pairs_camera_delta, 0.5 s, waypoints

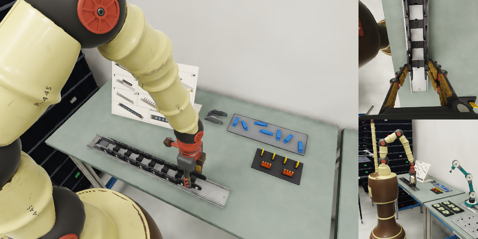R 47 207 826, 8 66 75, 45 -69 56, 57. Base. Camera 824, -8 -66 -75

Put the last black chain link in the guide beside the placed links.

position x=+1 y=+8 z=+10 grip=-12
